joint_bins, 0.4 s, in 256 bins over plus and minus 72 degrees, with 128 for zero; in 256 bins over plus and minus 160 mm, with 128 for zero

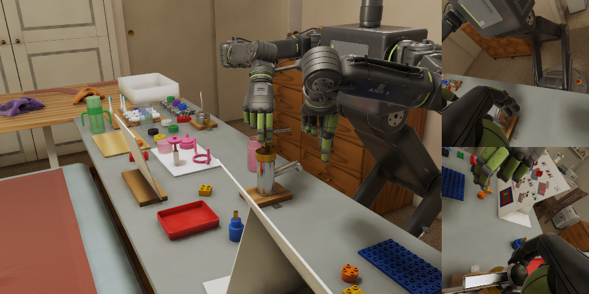R joints 89 12 -82 95 -108 65 -150, 463 115 181, 0 0 -100, 57 82 0, 30, tips 15 24 124, 24 69 125, 5 69 125, -10 40 60, -21 40 54. L joints 88 55 -74 76 123 -113 -97, 435 318 209, -1 0 -100, 65 76 0, 63, tips 15 -8 124, 24 -86 125, 6 -86 125, -10 -40 66, -21 -39 59. Torso joints 378. Base. Camera 975 949 546, -39 -84 -37, -90 43 -4

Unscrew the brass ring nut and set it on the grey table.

130 128 130 127 131 130 127 40 129 134 125 127 125 127 128 125 127 128 129 127 128 129 127 128 128 128 128 128 128 128 169 128 128 128 128 128 128 128 128 128 128 128 128 128 128 128 128 128 128 128
